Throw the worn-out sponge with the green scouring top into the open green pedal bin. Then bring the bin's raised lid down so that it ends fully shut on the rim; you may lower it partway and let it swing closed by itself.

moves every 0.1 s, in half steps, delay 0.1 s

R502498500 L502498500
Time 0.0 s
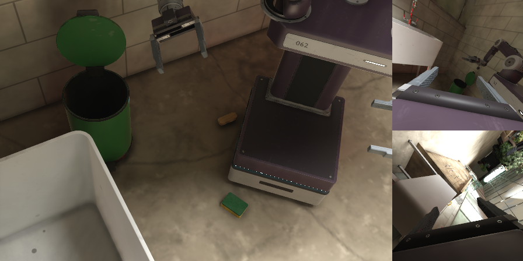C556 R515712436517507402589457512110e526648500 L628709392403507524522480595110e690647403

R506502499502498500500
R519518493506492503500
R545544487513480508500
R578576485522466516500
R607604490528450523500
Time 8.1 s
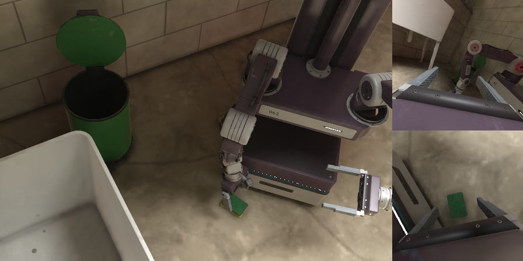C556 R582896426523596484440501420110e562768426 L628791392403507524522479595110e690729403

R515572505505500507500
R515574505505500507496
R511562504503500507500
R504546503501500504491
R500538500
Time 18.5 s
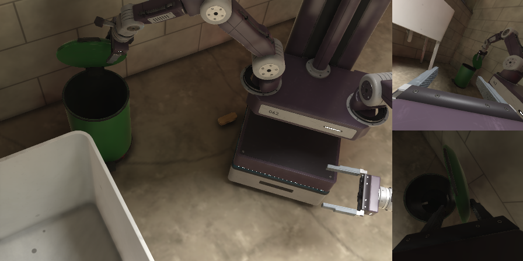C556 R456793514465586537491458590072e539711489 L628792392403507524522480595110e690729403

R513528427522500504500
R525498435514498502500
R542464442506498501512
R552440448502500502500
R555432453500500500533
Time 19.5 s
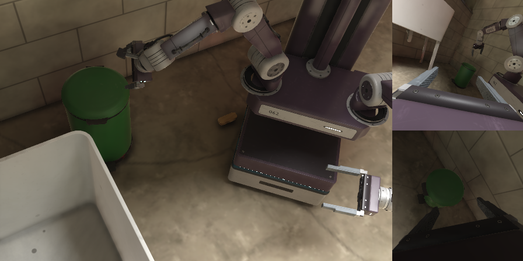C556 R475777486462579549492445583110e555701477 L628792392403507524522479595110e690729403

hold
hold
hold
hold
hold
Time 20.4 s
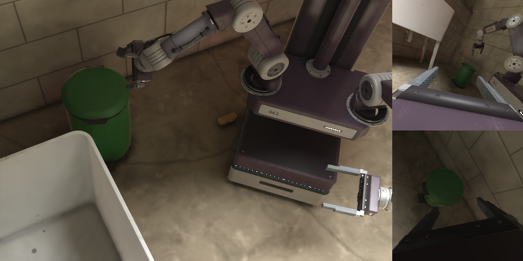C556 R475777486463579549492445583110e555701477 L628792392403507524522479595110e690729403

done
